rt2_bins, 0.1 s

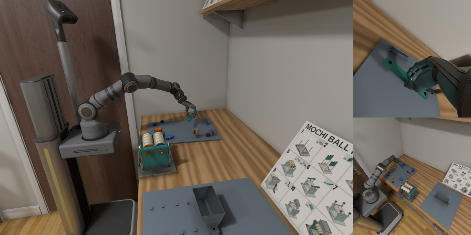R 643 128 894, -2 2 -100, 90 -43 -3, 13, tips 13 27 104, 21 52 106, 6 53 105. Base. Camera 405 -1125 1391, 11 92 -37, 99 -13 -5

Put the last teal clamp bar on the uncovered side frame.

0 124 124 134 129 130 107 253 128 128 128 128 128 128 128 128 128 128 128 128
